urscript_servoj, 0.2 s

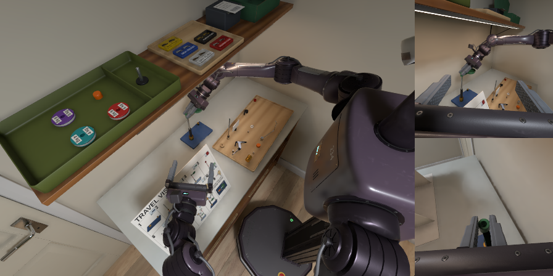R joints 65 41 -68 53 -50 22 -140, 700 -227 235, 42 65 -63, 84 -54 0, 18. L joints 8 52 -5 115 -48 29 -128, 480 112 420, 28 -96 -8, -96 -28 3, 110. Torso joints 918. Base. Camera 297 355 988, 26 -52 -81, -92 -39 -5
servoj([1.1278, 0.7221, -1.1839, 0.9166, -0.8680, 0.3892, -2.4358]) # right
rq_move(214) # right
servoj([0.1370, 0.9119, -0.0958, 2.0112, -0.8305, 0.5000, -2.2413]) # left
rq_move(0) # left
set_torso([0.918])
set_base([0.000, 0.000, 0.0000])

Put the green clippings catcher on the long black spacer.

servoj([1.1265, 0.7257, -1.1825, 0.9230, -0.8677, 0.3847, -2.4341]) # right
rq_move(254) # right
